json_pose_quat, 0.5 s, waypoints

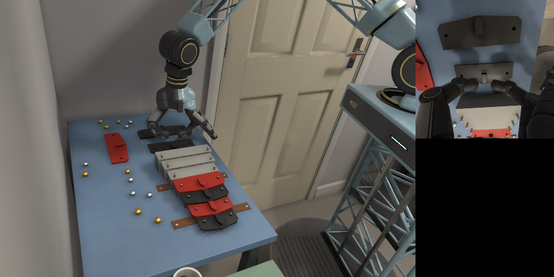R 691 -127 44, 0 0 -100, -99 -16 0, 24, tips 0 -25 158, 30 125 157, 0 22 160, -30 125 157. Camera 743 665 555, -17 -83 -54, -99 13 11
{"arm": {"position": [0.691, -0.127, 0.044], "rotation": [0.001, 0.761, -0.649, 0.003], "gripper": 0.024, "thumb": [0.000, -0.025, 0.158], "index": [0.030, 0.125, 0.157], "middle": [0.000, 0.022, 0.160], "ring": [-0.030, 0.125, 0.157]}}

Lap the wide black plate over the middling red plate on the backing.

{"arm": {"position": [0.691, -0.125, 0.014], "rotation": [0.001, 0.758, -0.652, 0.003], "gripper": 0.018, "thumb": [0.000, -0.023, 0.158], "index": [0.030, 0.125, 0.156], "middle": [0.000, 0.020, 0.160], "ring": [-0.030, 0.124, 0.158]}}
